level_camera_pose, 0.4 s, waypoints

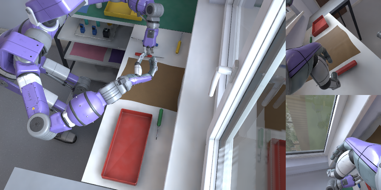R 29 911 778, 26 -29 92, 85 52 -8, 30, tips 15 25 124, 21 69 125, 4 69 125, -12 70 122. L 31 1171 1041, 0 100 0, 18 0 98, 17, tips 17 -25 106, 17 -70 107, 6 -43 74, -9 -40 66. Camera 1970, 1 84 55, 100 -1 0
R507728445526471592585552492030t500500500i500500500m500500500r500500500 L508793510500600500518500598017t500500500i500500500m500500500r500500500

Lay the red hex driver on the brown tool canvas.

R522738433571433520548568556030i500501500 L508793510500600500517500599018m500500499r500500499
